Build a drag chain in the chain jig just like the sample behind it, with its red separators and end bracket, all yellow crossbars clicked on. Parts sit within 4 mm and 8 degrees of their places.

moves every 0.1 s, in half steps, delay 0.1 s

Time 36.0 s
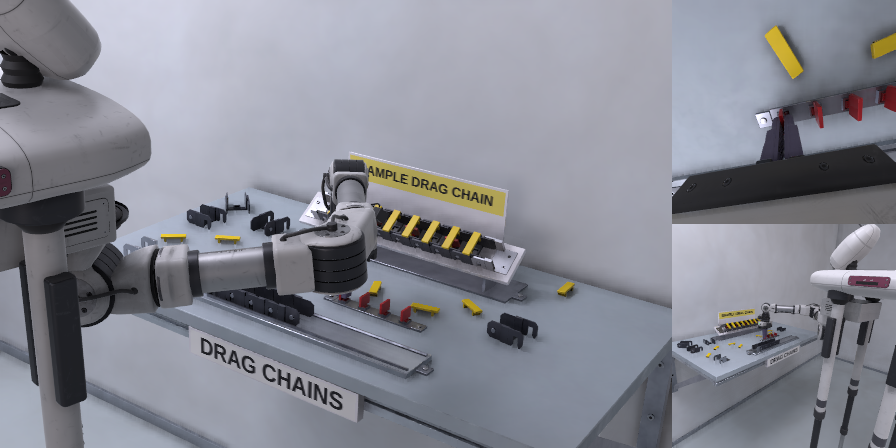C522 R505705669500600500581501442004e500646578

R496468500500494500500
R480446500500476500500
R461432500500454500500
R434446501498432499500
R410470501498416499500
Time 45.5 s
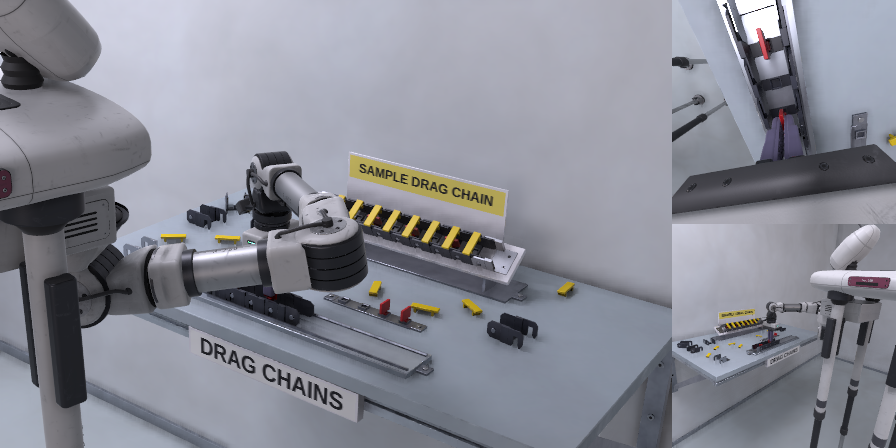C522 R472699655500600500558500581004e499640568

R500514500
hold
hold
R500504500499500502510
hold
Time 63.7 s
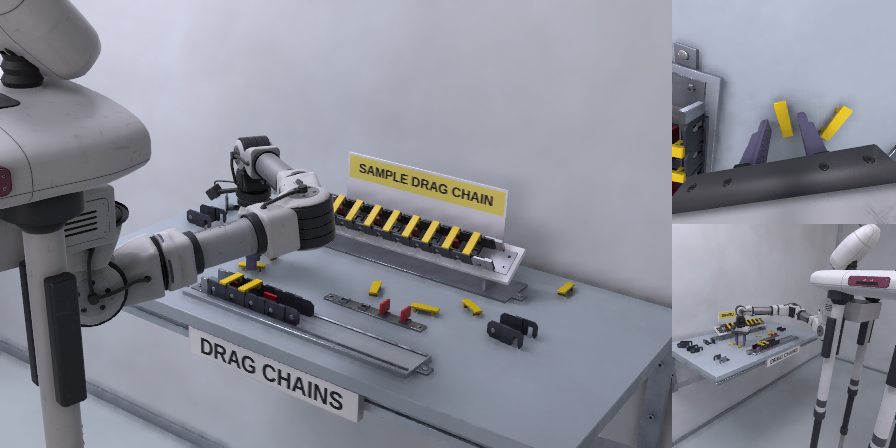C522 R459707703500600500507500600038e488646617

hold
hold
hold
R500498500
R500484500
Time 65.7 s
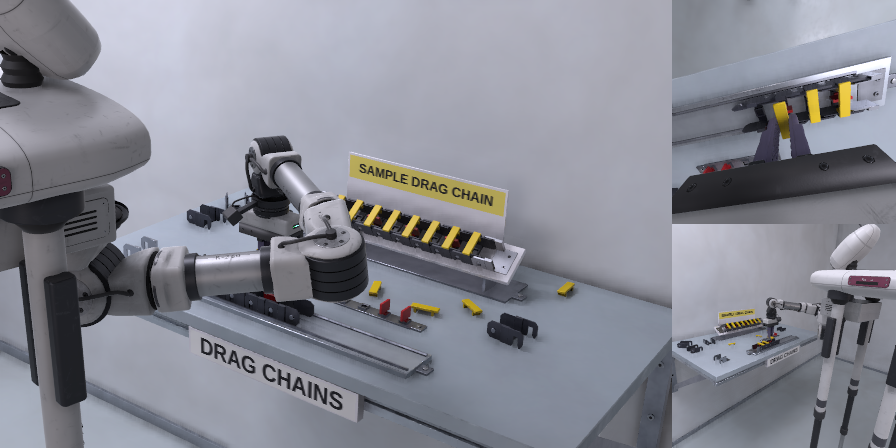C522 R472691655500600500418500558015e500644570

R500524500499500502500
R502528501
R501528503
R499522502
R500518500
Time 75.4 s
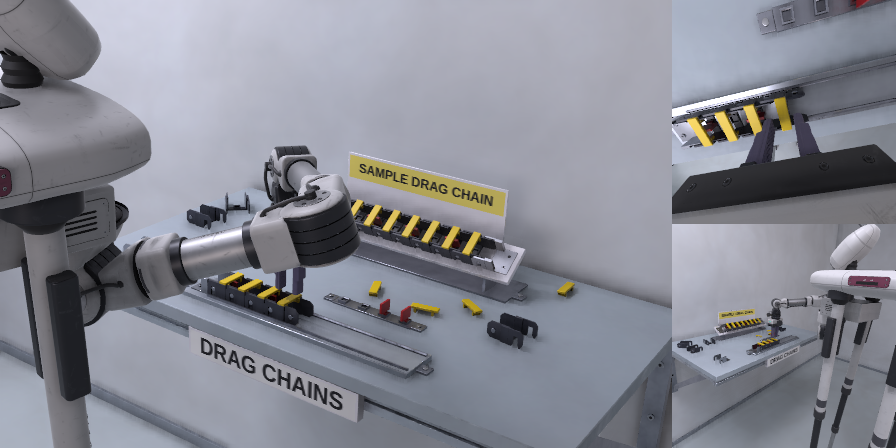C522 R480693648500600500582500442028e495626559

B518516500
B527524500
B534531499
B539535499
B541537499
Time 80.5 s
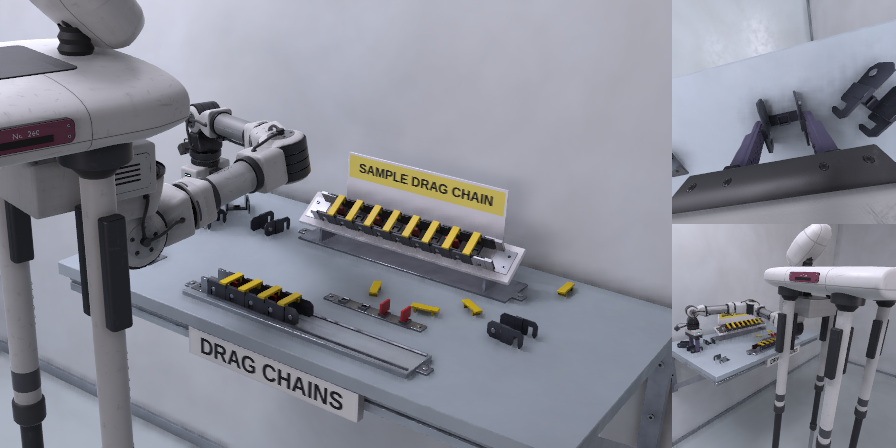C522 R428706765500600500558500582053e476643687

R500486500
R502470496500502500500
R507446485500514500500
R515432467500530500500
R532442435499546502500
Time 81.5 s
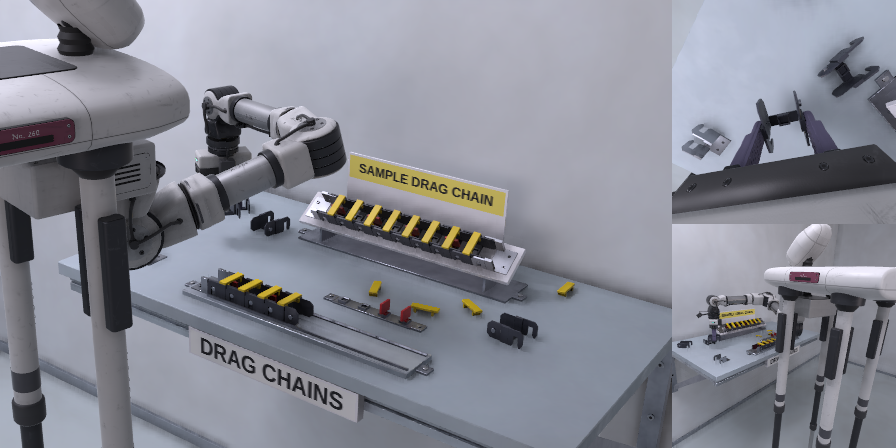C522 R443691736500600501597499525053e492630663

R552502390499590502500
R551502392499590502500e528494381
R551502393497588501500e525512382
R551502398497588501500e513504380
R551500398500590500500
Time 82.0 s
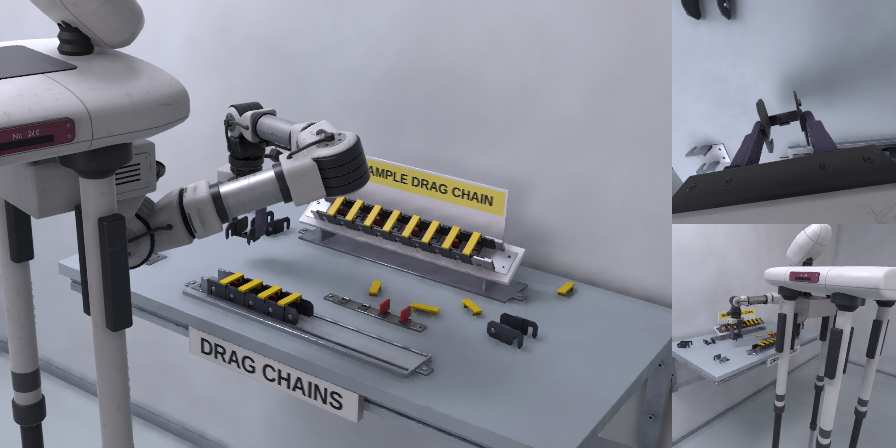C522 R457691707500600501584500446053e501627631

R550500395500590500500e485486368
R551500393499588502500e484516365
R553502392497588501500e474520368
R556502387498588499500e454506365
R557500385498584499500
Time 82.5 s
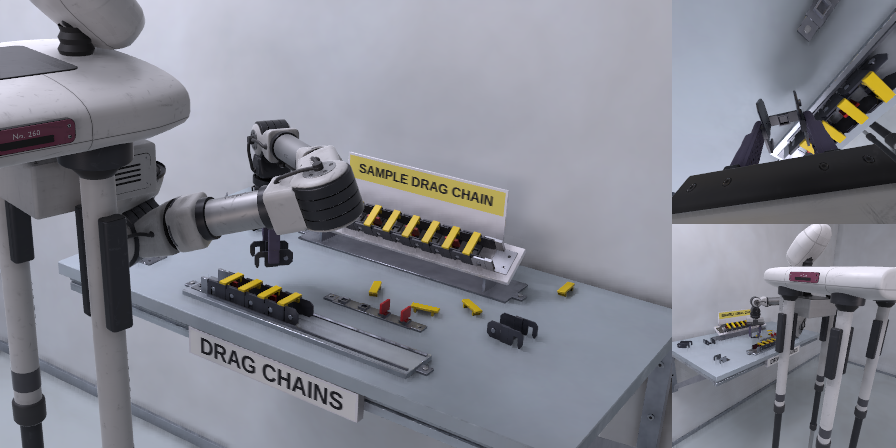C522 R471691679500600500515500401053e497628595

R557498383500578500500
R557500385499572502500
R551502393497560501500
R544500408498546499500
R532500435498530499500
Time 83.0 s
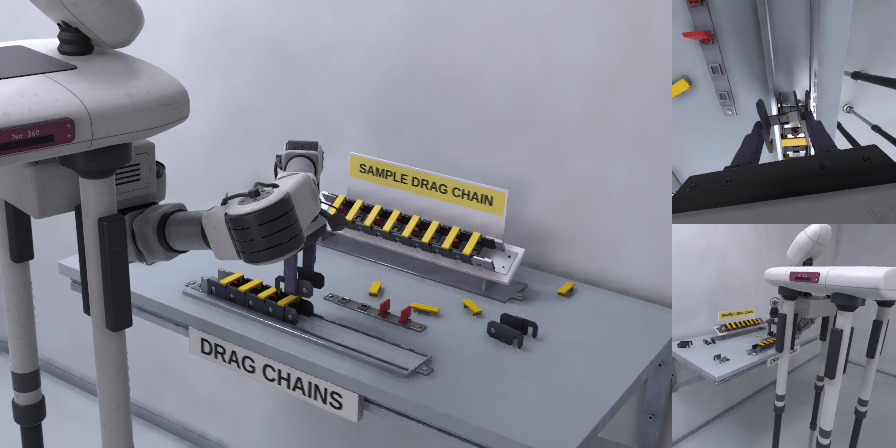C522 R486691649500600500451500413053e476627561

R520500461500516500500
R510500483
R504500495
hold
hold
R500512504
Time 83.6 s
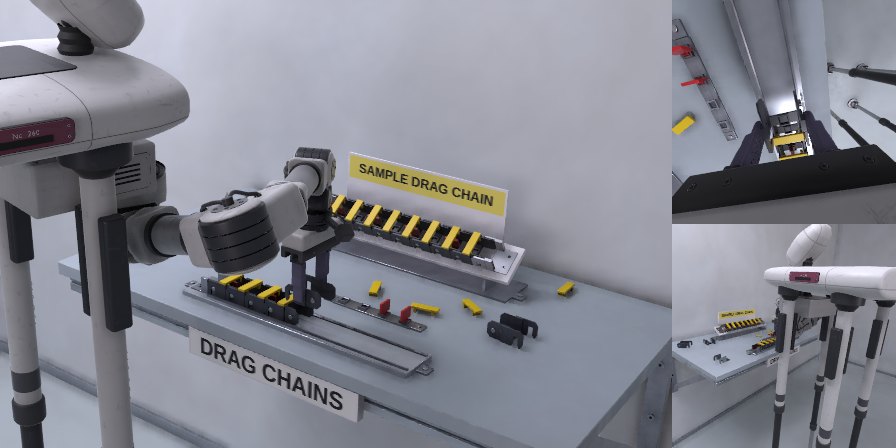C522 R490691641500600500442500418053e468628553

R499526506
R499538506500502500500e514520504
R501544503
R502540501
R500530500
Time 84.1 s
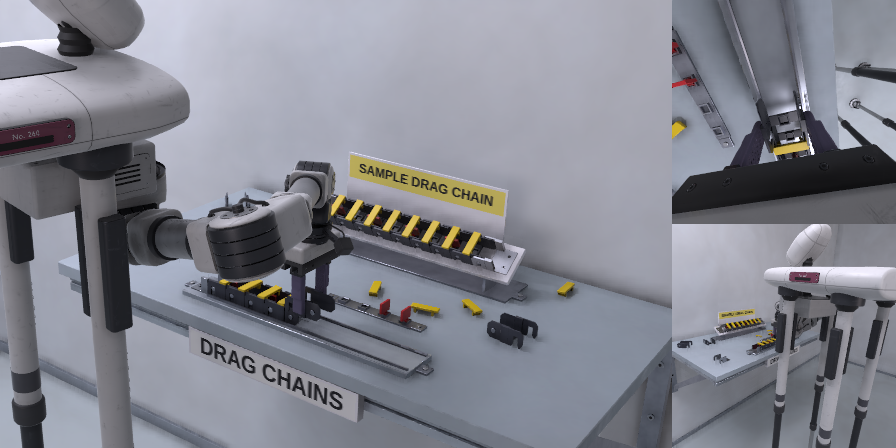C522 R490699642500600500442500419053e470632554

R500520500
R501514498
hold
hold
R500500500
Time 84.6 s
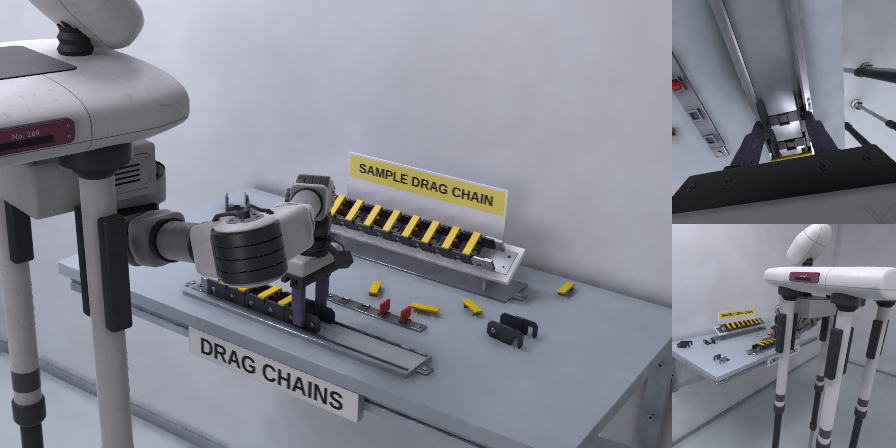C522 R490704642500600500442500419053e471633554

hold
hold
hold
R500500500500500500514
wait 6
R501492498
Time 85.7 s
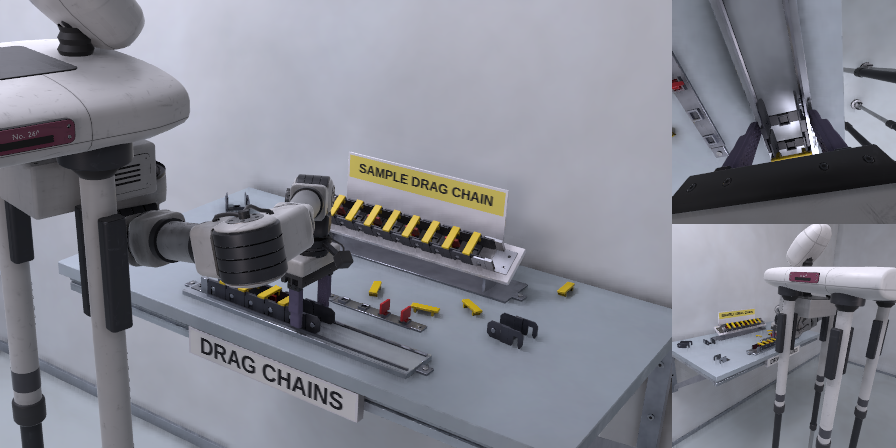C522 R490704642500600500442500419067e471633554

R500478500
R497462507500496500500
R494450519500492500511
R485458552500482500500
R473476589500470500500
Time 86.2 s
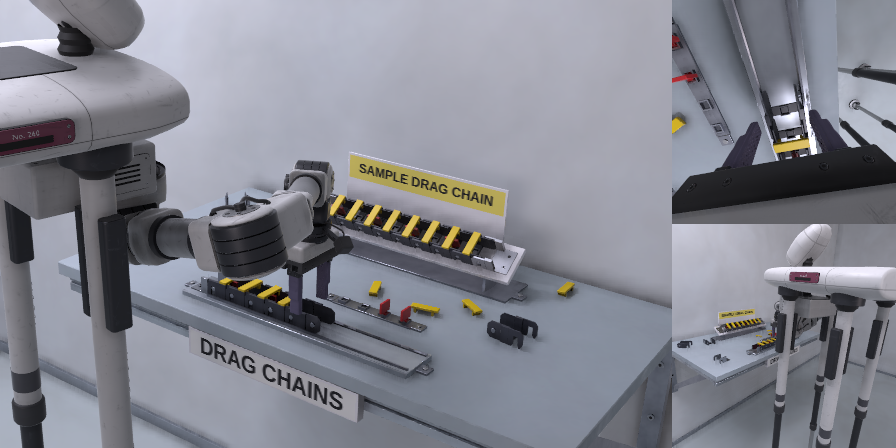C522 R490696644500600500444500417067e471630555

R467490612499462502500
R465498620500456500500
R462502621502448501500e579504626
R462502623502444501500e568510630
R462502623502440501500e556514638
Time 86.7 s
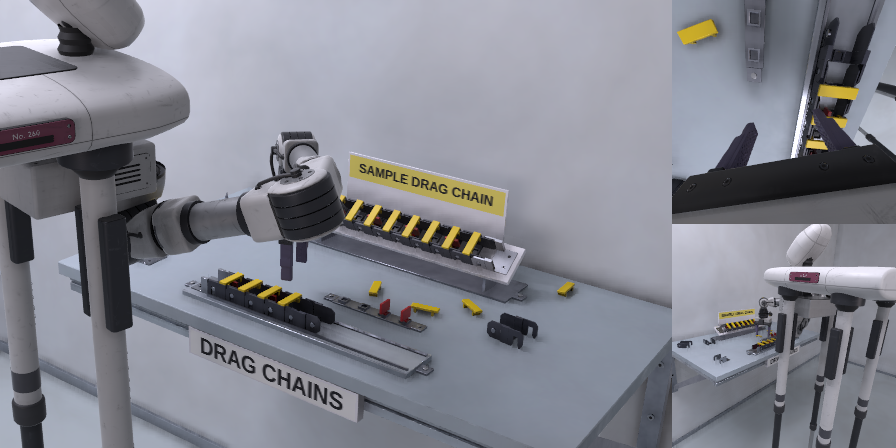C522 R481693673500600500478500402078e492626583

R462500623500436500500
R464500622501434498500
R464502622503434499500
R463502624502432501500
R462502621502432501500
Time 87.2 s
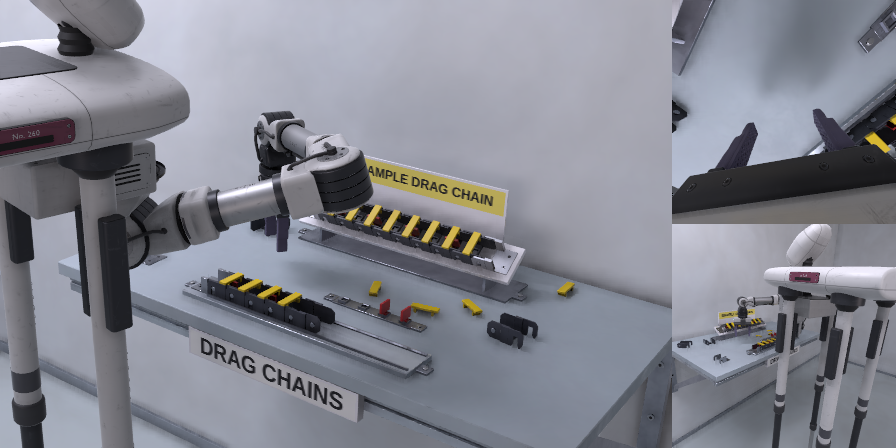C522 R470693706500600499537500407078e502629621

R462502621503432499500
R464500622503432499500
R466500623503434499500
R466502623502436501500
R466502623502438501500
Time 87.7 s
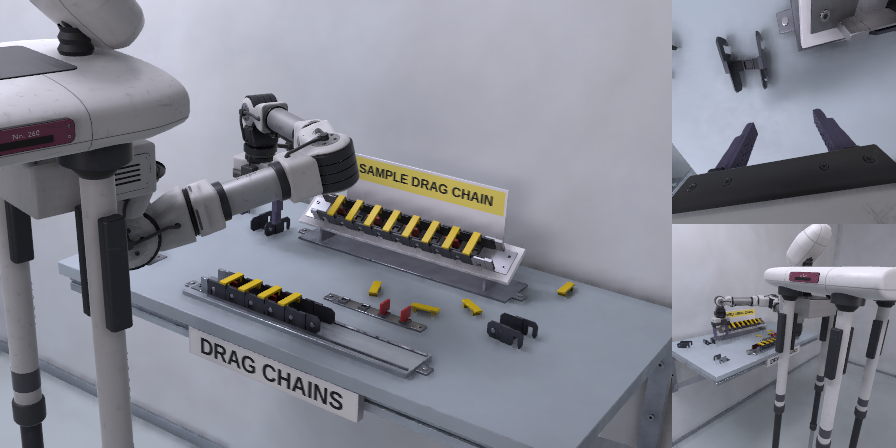C522 R459693739500600500585500447078e496634656

R464502622503442499500
R464502622503448499500
R466500623503452499500
R470502614503458499500
R472502599503468499500
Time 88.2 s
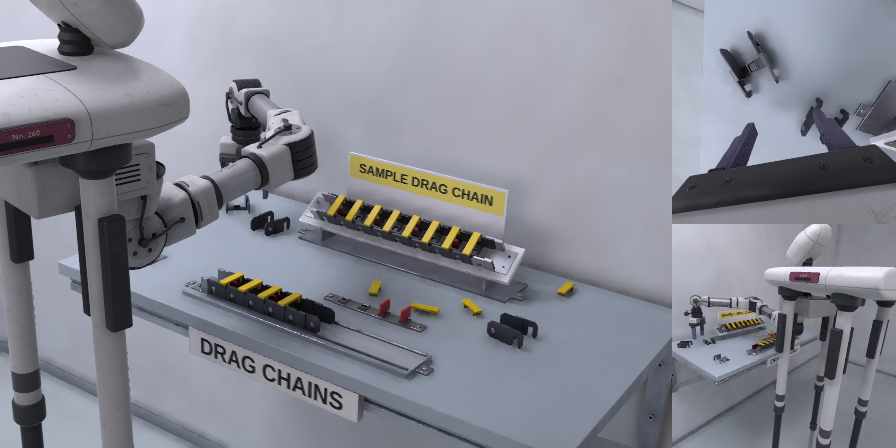C522 R449694772499600499600501497078e477639686

R482500573503478499500
R492500547503488499500
R500502524501496498500
hold
R502500501
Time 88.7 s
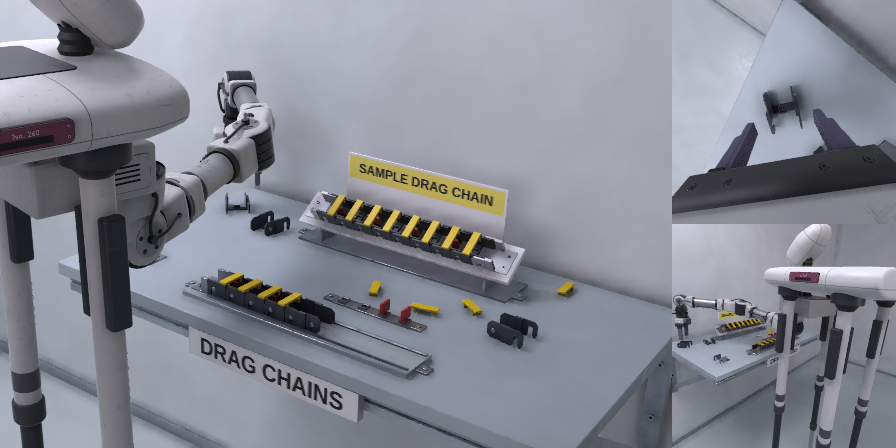C522 R444694789500600499599500516078e458642700

hold
hold
hold
R498510495
R496524489
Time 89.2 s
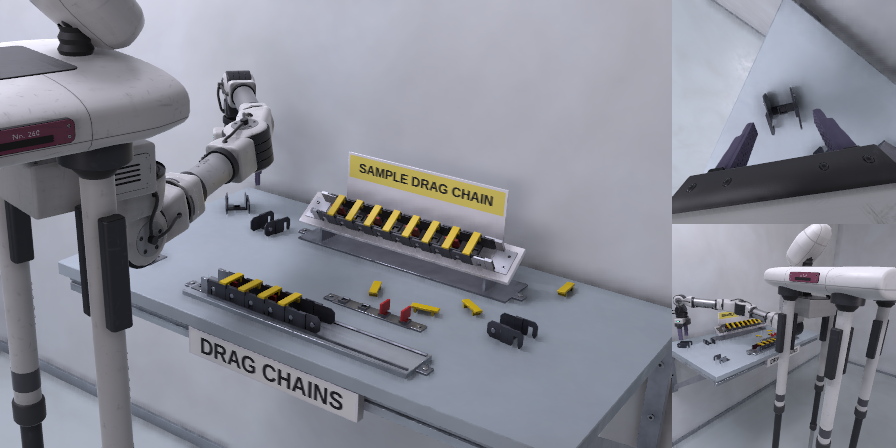C522 R444694789500600500599500516078e458642700

R497540492
R499550497
R500546500
R501534498502500501464
R500516500
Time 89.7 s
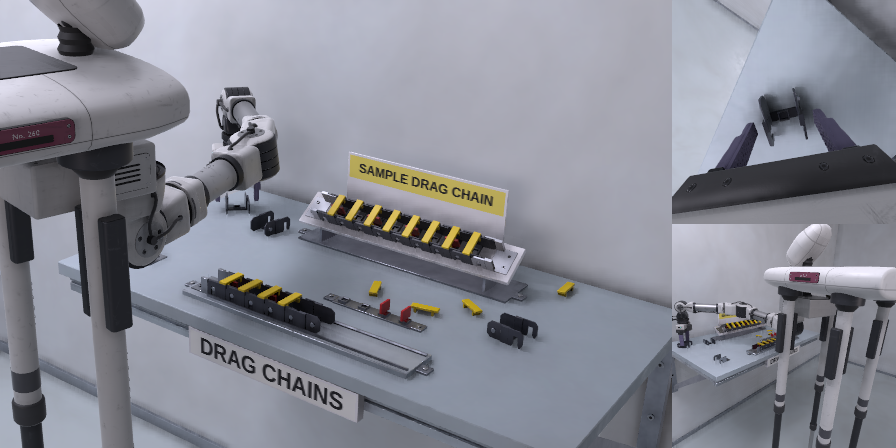C522 R443704788500600500599500516078e461647699

R500504500500500500500
hold
hold
hold
R500498500
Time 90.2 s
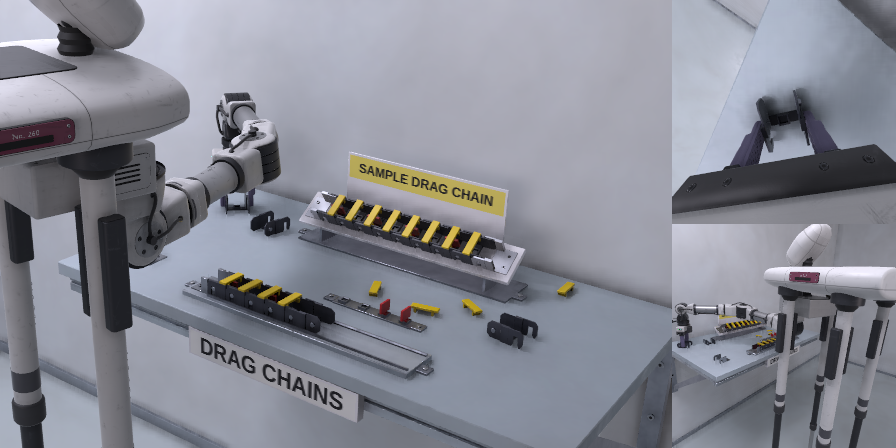C522 R443706788500600500599500516054e462648699

R500486500
R502468496500502500500
R506444483500510500500
R512428464500520500500
R525442430500530500500
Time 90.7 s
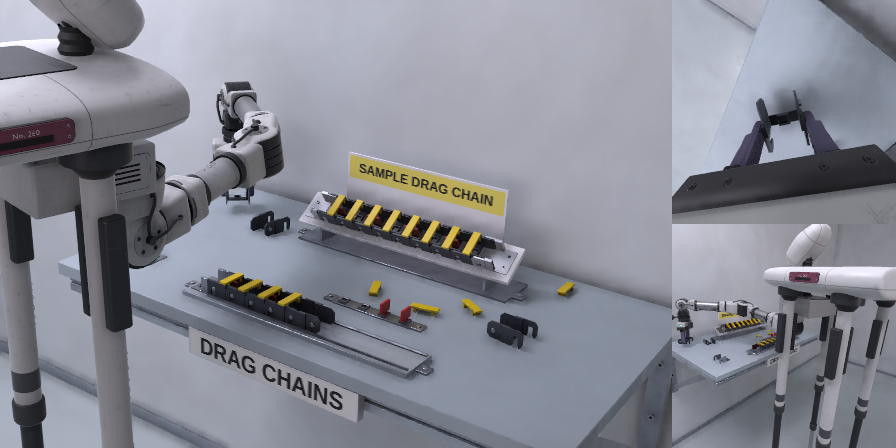C522 R444698785500600501599500511053e463644697

R537466398499538502500
R546486380499544502500e600486400
R545496376497548501500e590492394
R544502375497554501500e576486390
R544502373497558501500
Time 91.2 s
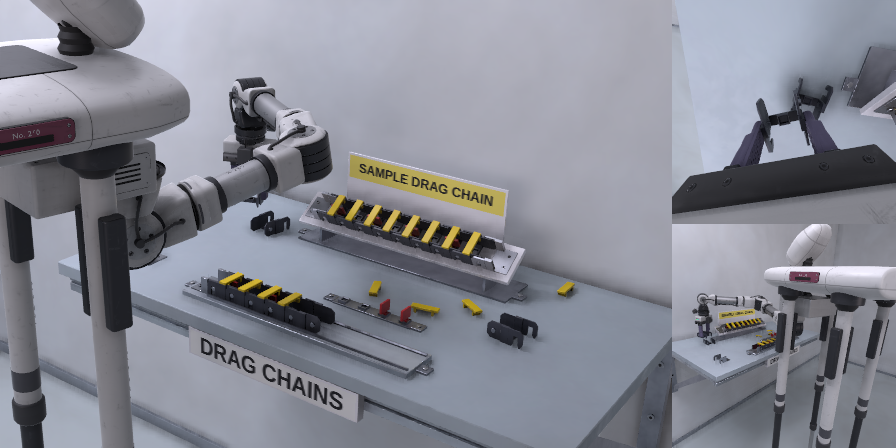C522 R455691757500600501596500472053e486637675

R546500374497560501500
R546500374497562501500
R544502373499564502500
R544502375499566502500
R545500376497566501500
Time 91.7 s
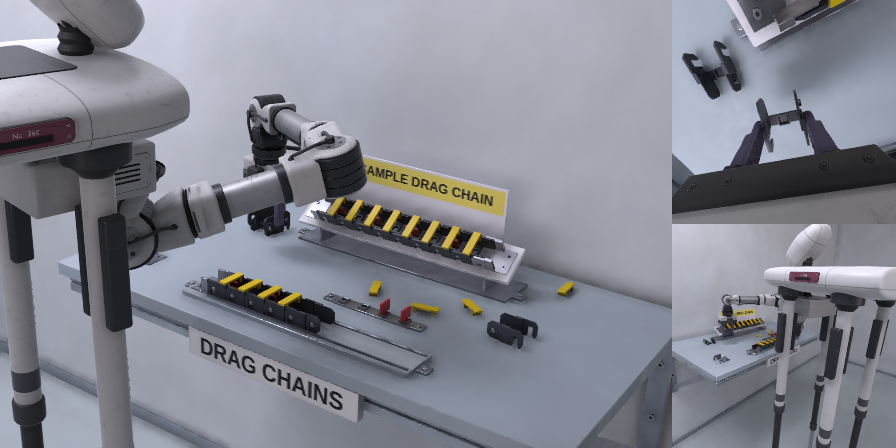C522 R467691723500600501565501424053e500632642

R545500376497566501500
R546502374499566502500e491492360
R546500374500564500500e480496359
R546500374500562500500
R546500374497562501500
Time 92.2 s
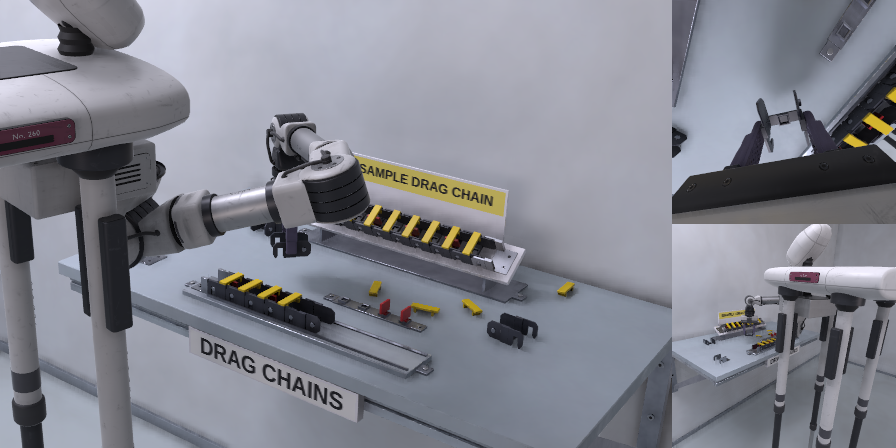C522 R480691690501600501510501400053e500628604

R546500374497558501500
R545500376499554502500
R545500376500550500500
R545500378500546500500e417512392
R541500385498538499500e421514409
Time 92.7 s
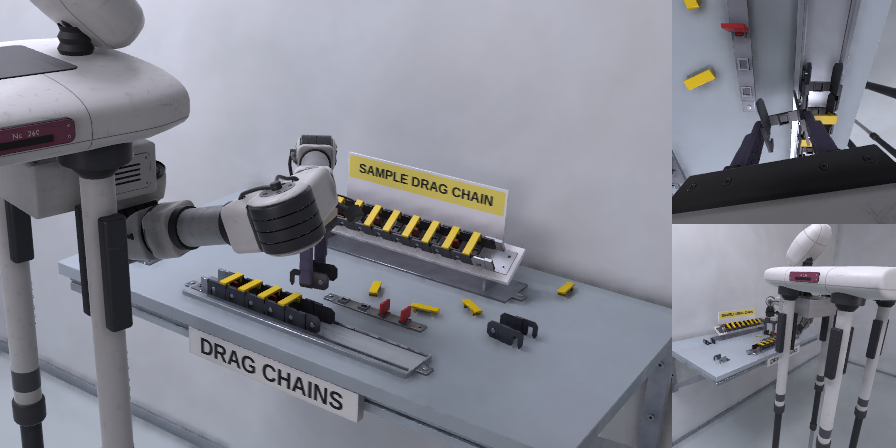C522 R492691656500600500460501408053e483627569

R535500399498530499500
R526500428498518499500
R515502456499510502500
R507502479
R502500495500502500500
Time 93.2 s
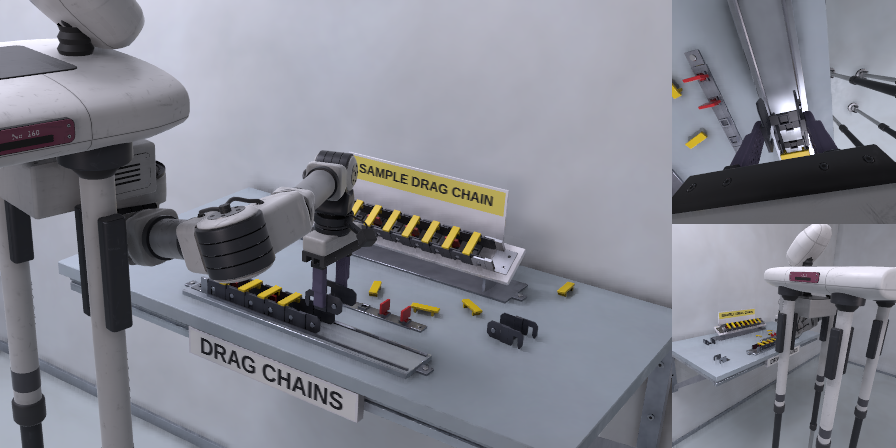C522 R499691636500600500442500418053e467630552

hold
hold
R502512501
R502526501
R502538501498500499500
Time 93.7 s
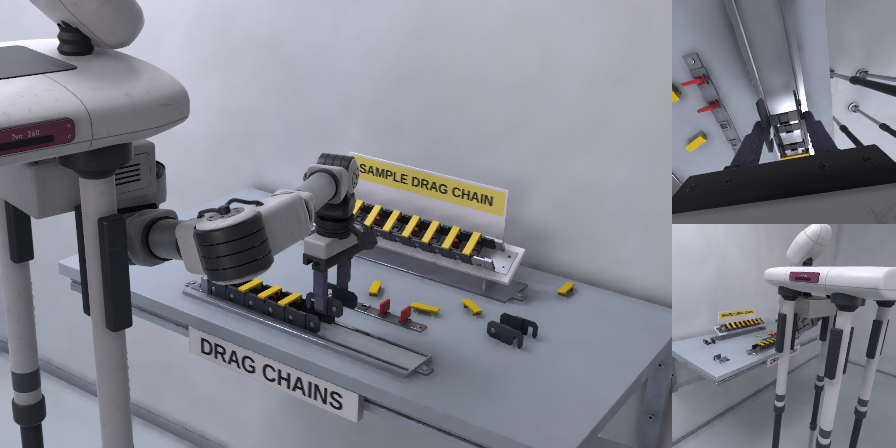C522 R500693636500600500442500419053e466631551

R500542500
R500538500
R500530500501500498500
R500522500
R501514498
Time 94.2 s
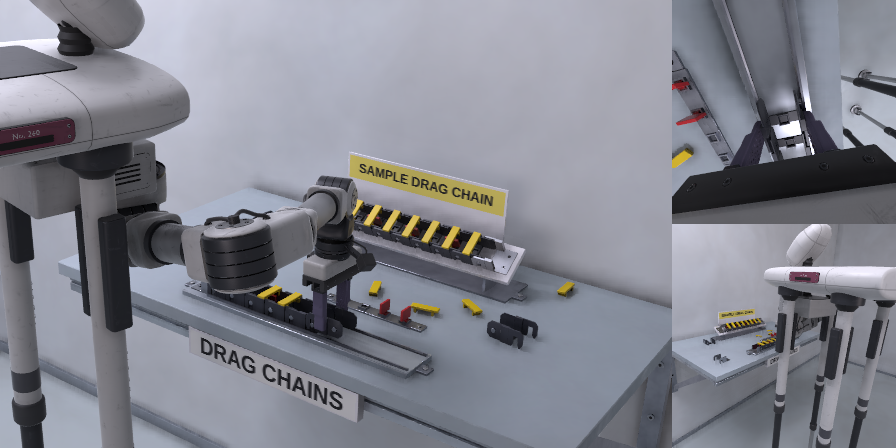C522 R500702636501600499442500419053e468634551

hold
R500502500
R502502501
hold
R502502501500500500514
hold
R500502500
hold
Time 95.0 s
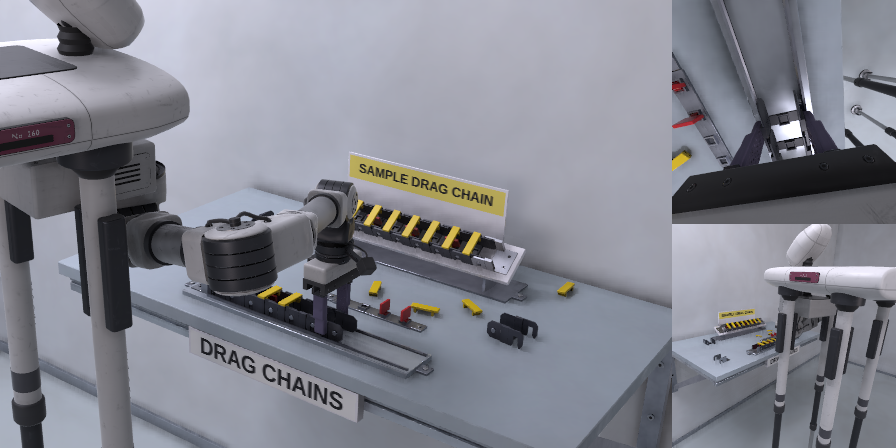C522 R500704636501600500442500419059e468635551

hold
hold
R500498500
R500486500
R499470502
R495454511500496500500
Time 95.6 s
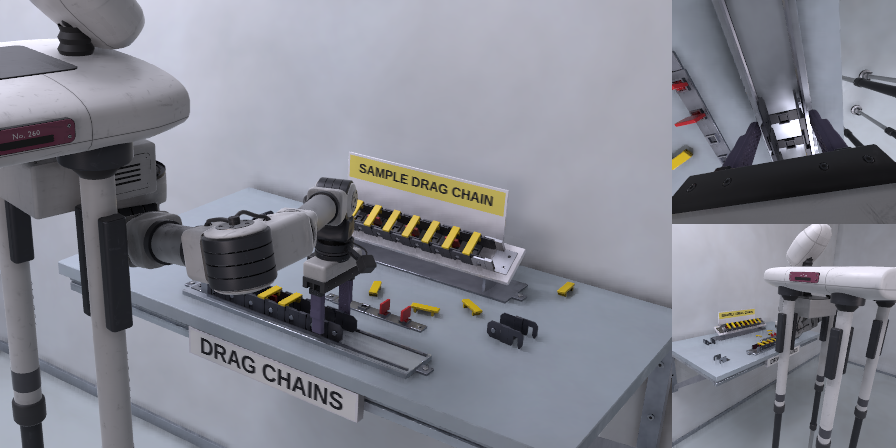C522 R500702636501600500442500419067e468635551

R490448526500492500511
R475460559500484500500
R460480592500474500500e564486562
R456494612500466500500e580490585
R455498618500462500500e583492602
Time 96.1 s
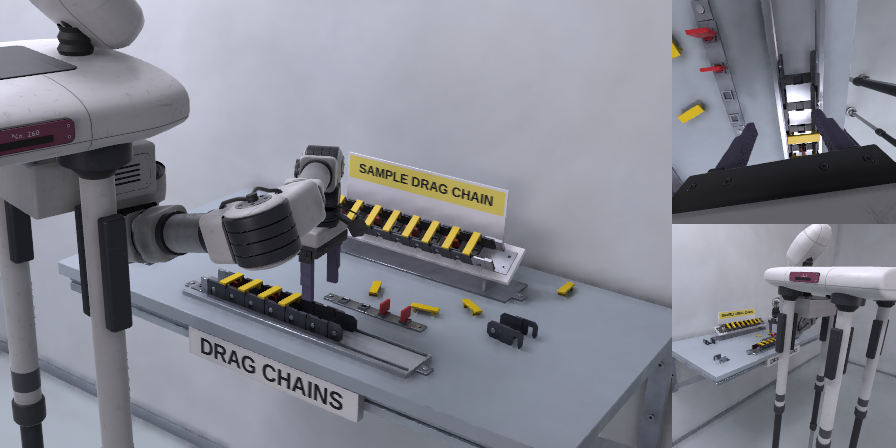C522 R493692651501600499455500411078e475629559

R456500621500458500500
R459502624500456500500
R463502626502452501500
R465502625502450501500
R468502624502448501500
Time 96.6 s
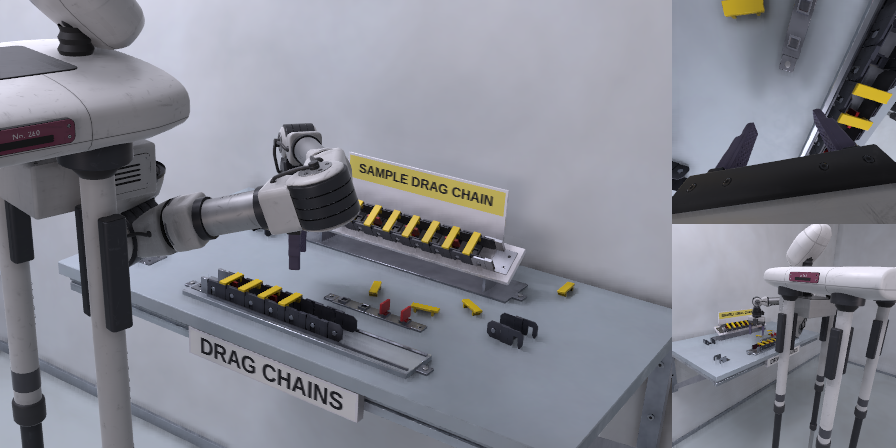C522 R482692684501600499495500400078e495627592

R470502625500448500500e529516634
R473502626500450500500e518522634
R475504627502450501500
R477504628502452501500
R478504626502454501500
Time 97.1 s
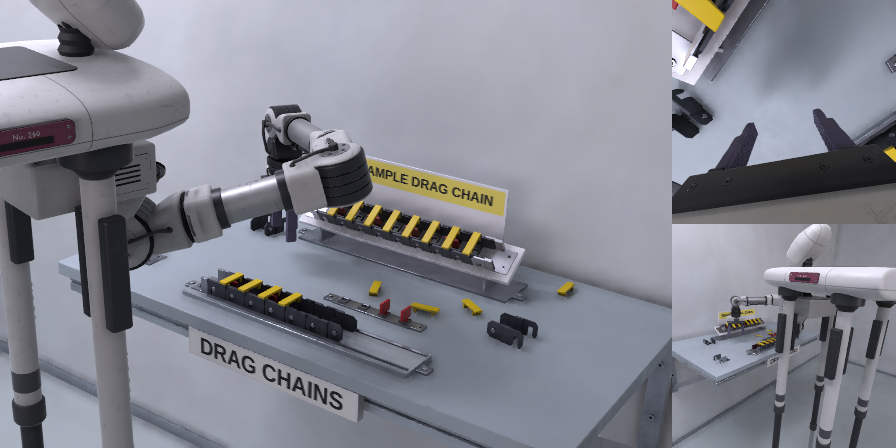C522 R474693718500600499542499409078e502631629

R480504627503458499500
R480504625503462499500
R481502614503470499500
R484502598503476499500
R492502571500484500500
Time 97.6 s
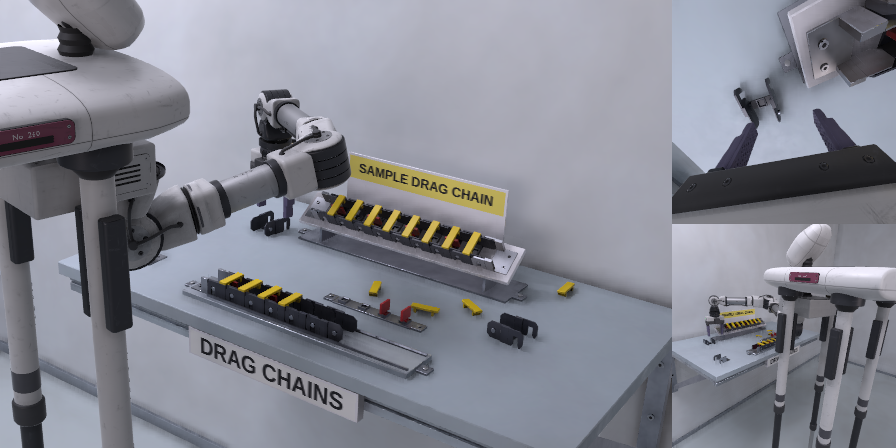C522 R467694751500600500570500429078e494635661

R496502542500492500500
R500502520
hold
hold
R503500499
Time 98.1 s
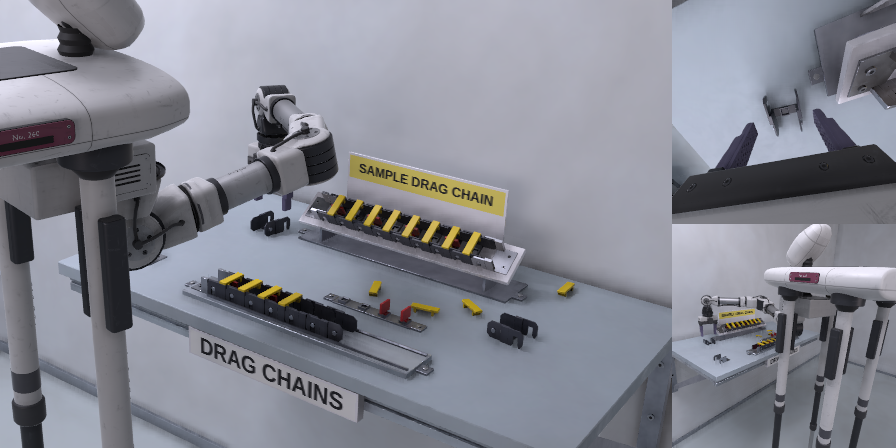C522 R466694759500600500574500433078e488637671

hold
hold
R495510496
R491522491
R493538492
R495550496
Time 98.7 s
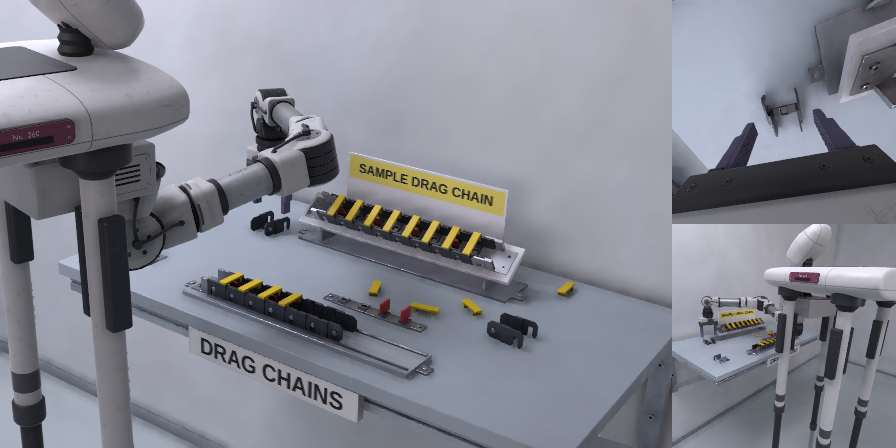C522 R465697758500600500574500433078e489638670

R496546498
R498532499500500500464
R500516500
hold
hold
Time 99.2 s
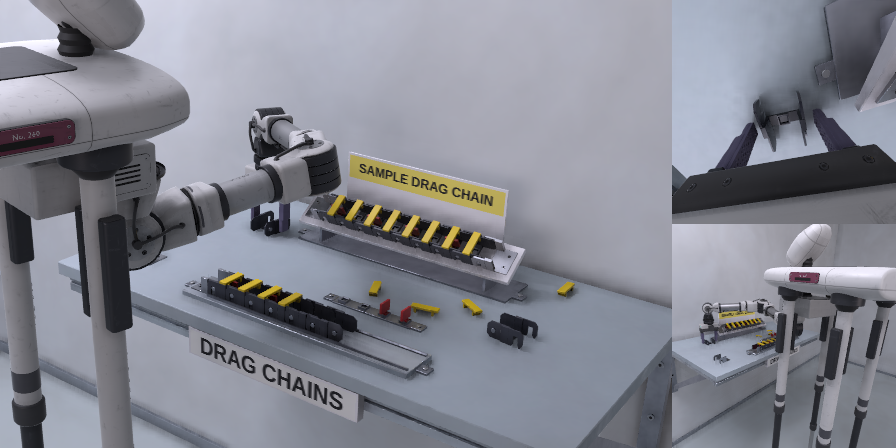C522 R464706757500600500574500433078e490642670

hold
hold
hold
hold
R500496500
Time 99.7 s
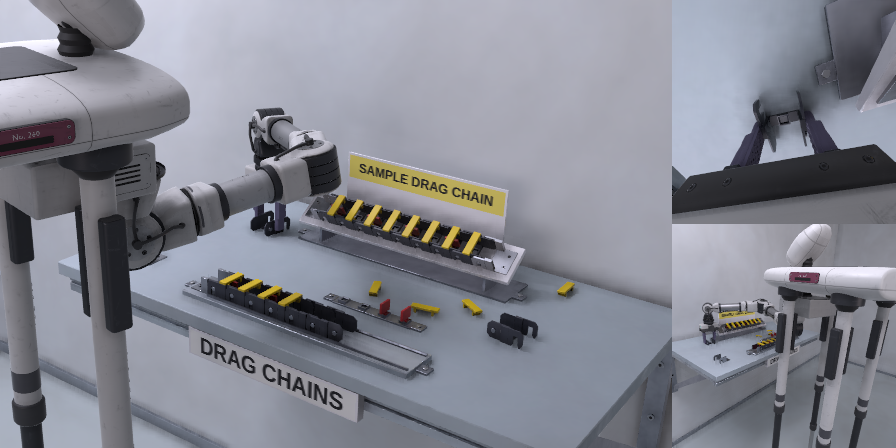C522 R464706757500600500574500433053e490642670

R500484500
R500468500500498500500
R496442494500492500500
R489426482500484500500
R474442460500480500500
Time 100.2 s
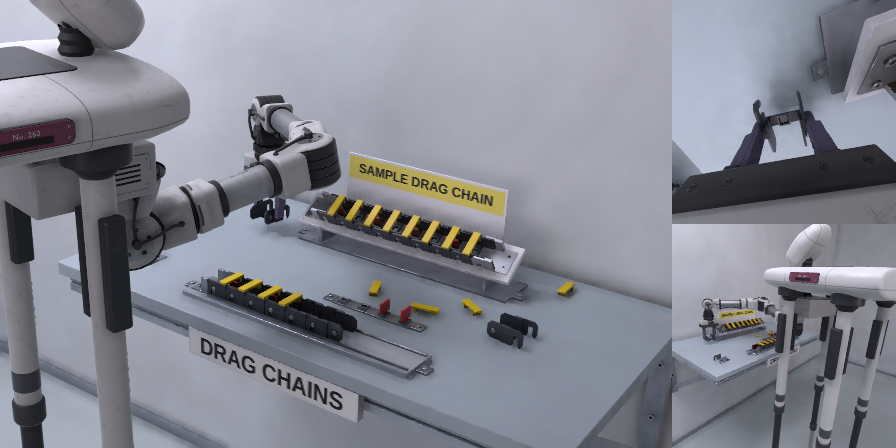C522 R463697756500600500577500436053e490639670

R467472437500478500500
R477492406500472500500
R494498383499464502500e545500402
R515500371497458501500e544510388
R531502369497454501500
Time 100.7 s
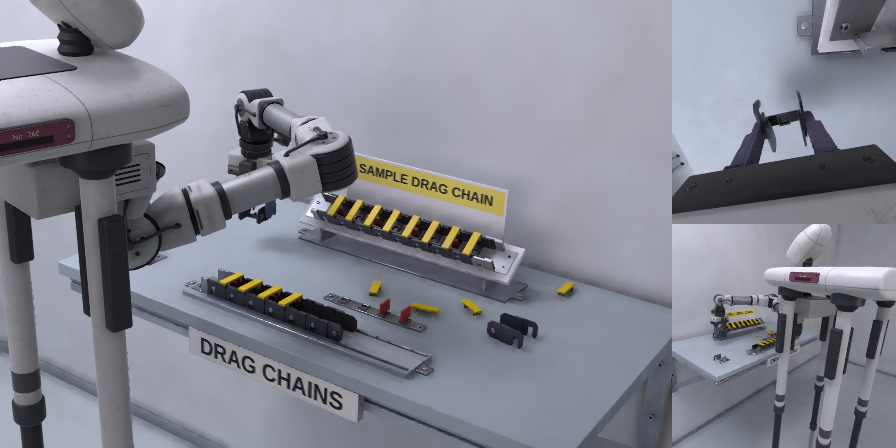C522 R459691733500600501591500460053e497633654

R544502373497452501500
R552502376497450501500
R555502378498448499500
R560502378498448499500
R562500379497448501500
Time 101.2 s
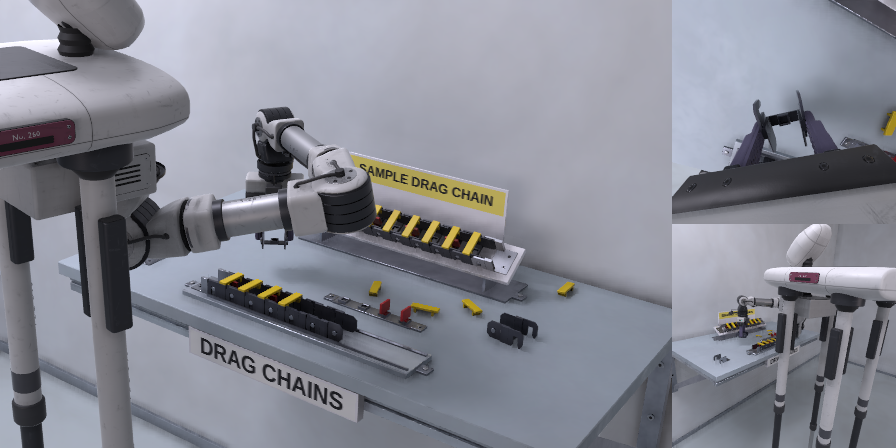C522 R472691700500600501600499505053e504638618

R564500379497446501500
R564502379500448500500
R564502379500450500500e445514365
R562500379498452499500e435502378
R561500380498454499500e430510389
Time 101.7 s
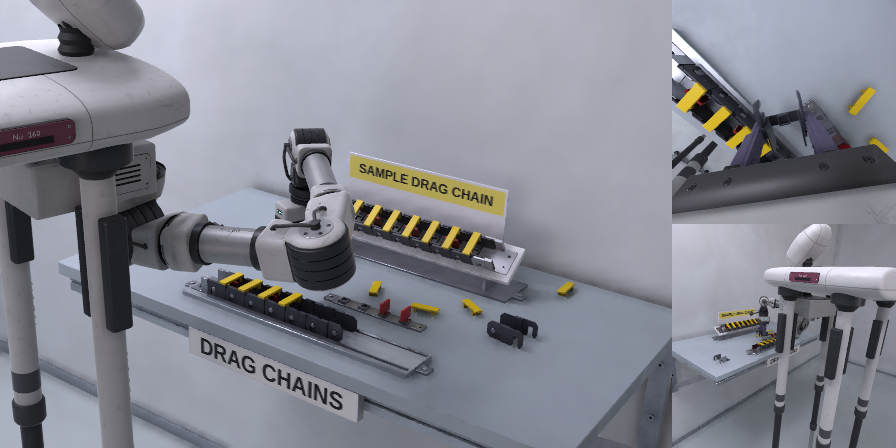C522 R489691668500600501586500551053e495645581

R561500380497458501500e422498396
R561500380497462501500e422498412
R557500390498468499500e427504428
R549500406500476500500e433486443
R535500432500484500500e452478465
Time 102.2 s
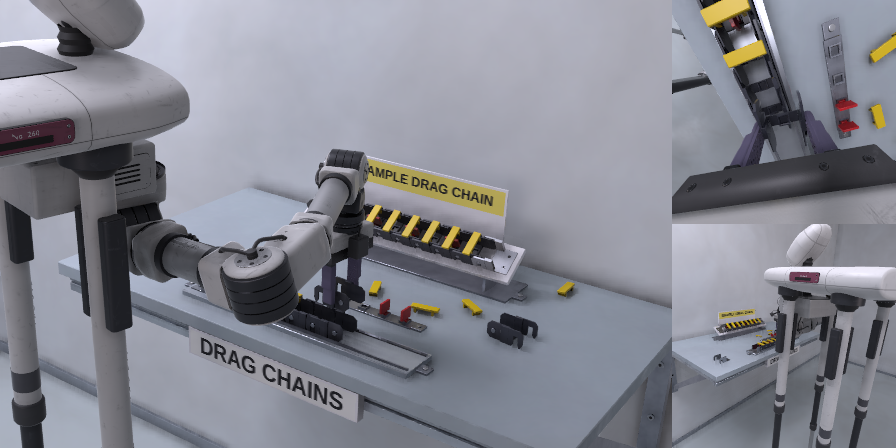C522 R505691637500600500563500577053e475646554

R522500457498490499500
R511500481
hold
R500500500
hold
R500502500
R503512499
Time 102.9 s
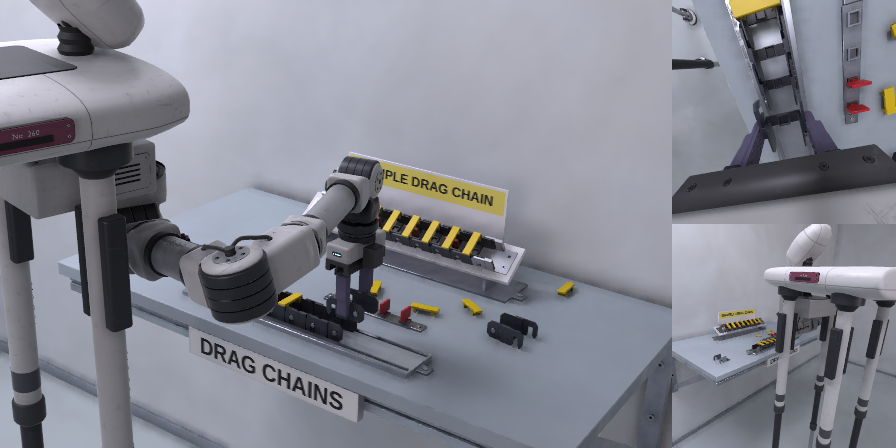C522 R509691629500600500558500581053e468644549

R506526496
R505538498502500501500
R500544500
R500540500
R500530500
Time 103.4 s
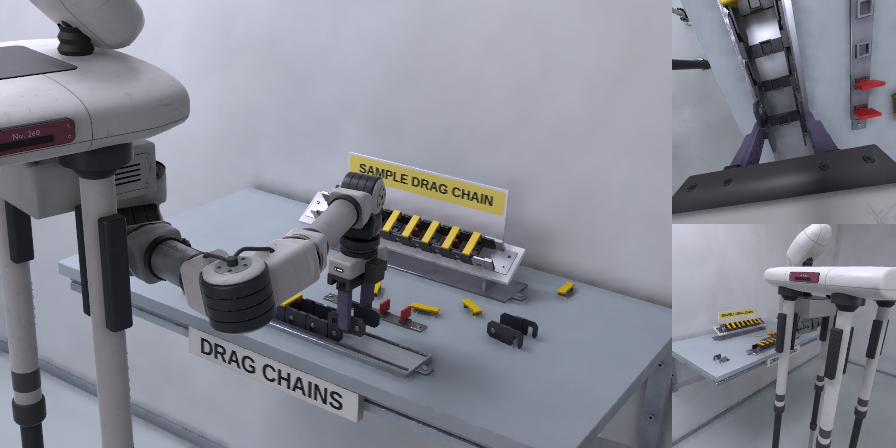C522 R510699629499600500558500581053e468648548

R500520500
R497514501
hold
R500504500
hold
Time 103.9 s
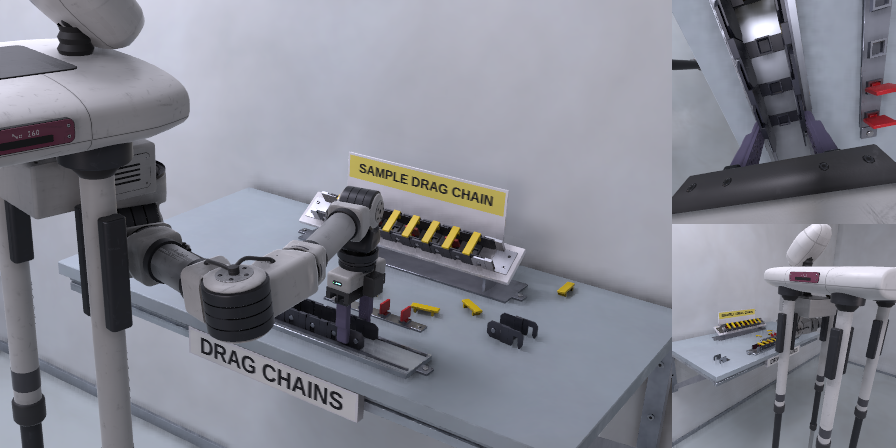C522 R510704629499600501558500581053e468650548

hold
R500500500
hold
hold
hold
R500500500500500500514
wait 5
R500496500
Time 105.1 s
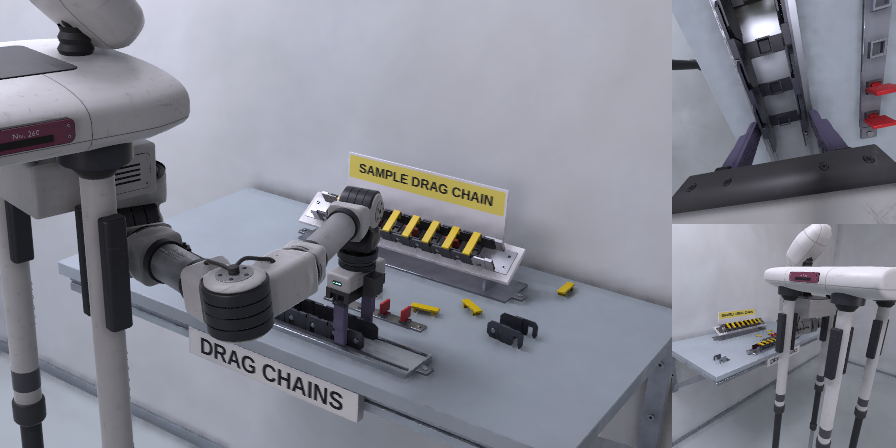C522 R510704629499600501558500581067e468650548

R500484500
R506470501
R514454502
R537452506500502500511
R574468512
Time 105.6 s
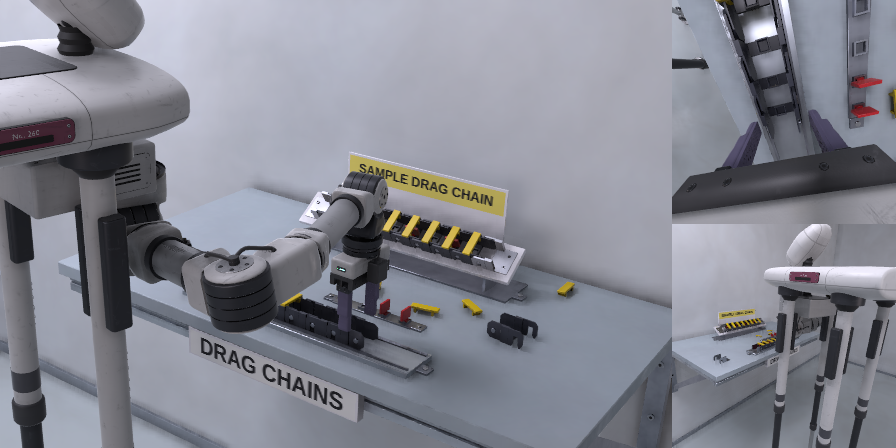C522 R512696629499600501559500581067e468647549

R604486517500504500500
R621498518500504500500
R628502519501504498500
R628504519499504497500
R629504517499506497500
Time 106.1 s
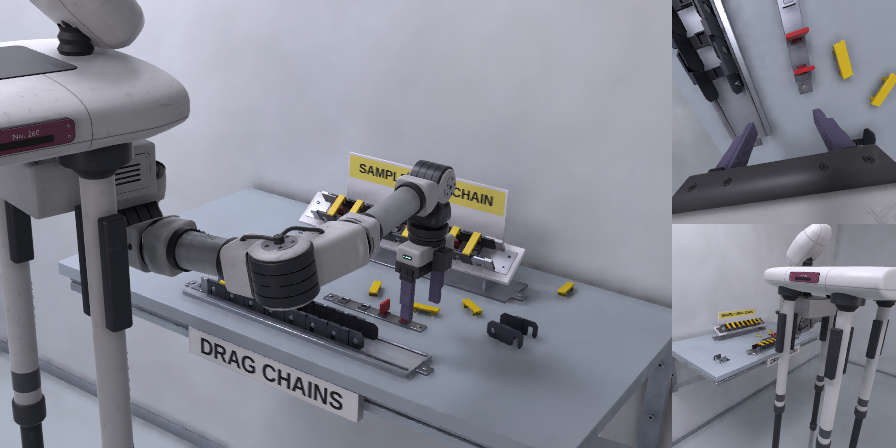C522 R542693634499600501561500579078e483645562

R630504518
R626504518501504498500
R613504516499504497500
R593504514
R564502509
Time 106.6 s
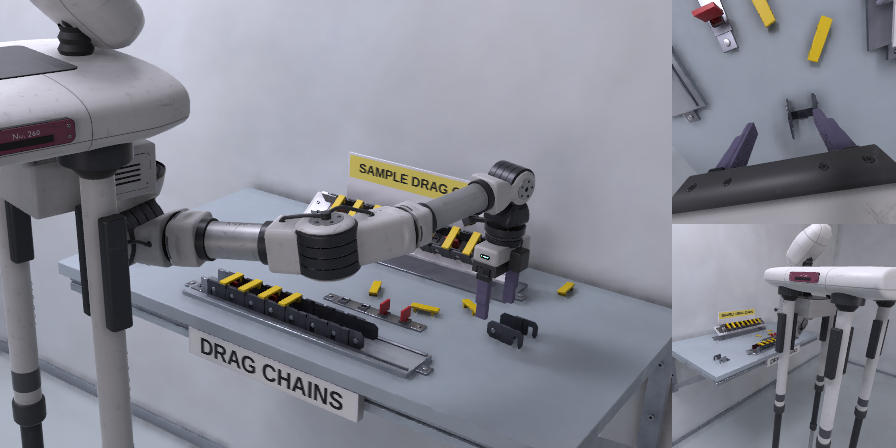C522 R574694639498600500565501576078e498645587

R538502504
R518502499
hold
hold
R498510504
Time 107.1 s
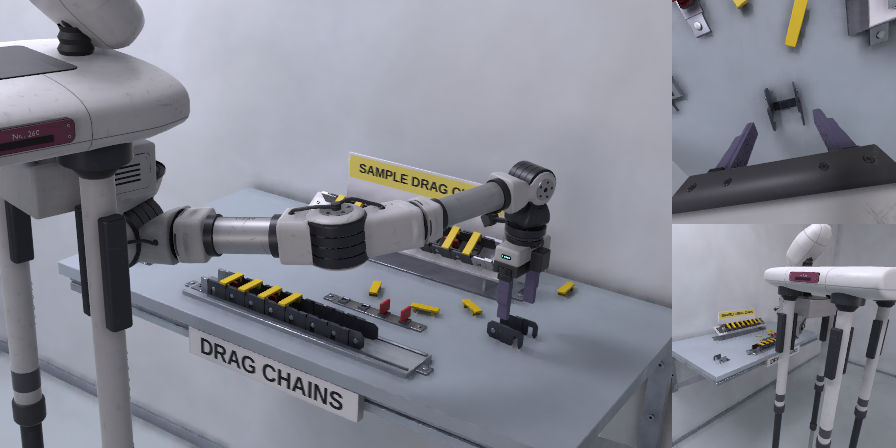C522 R581695639499600500565500576078e502645597

R499524506
R500540504
R499550502
R500544500
R501530498501500498464
